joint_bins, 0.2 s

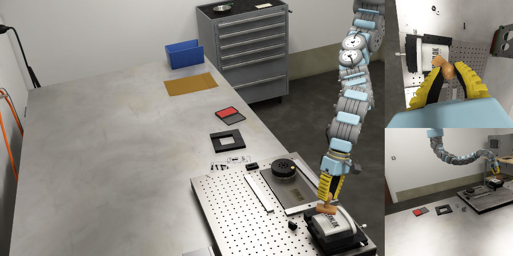R joints -51 20 -19 14 -28 -33 118, 361 710 179, 23 31 -92, 67 63 38, 23. Torso joints 426. Base. Camera 525 1794 1126, 18 -83 -52, -98 -14 -12

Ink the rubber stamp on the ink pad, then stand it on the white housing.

126 127 129 125 129 132 134 13 128 128 128 128
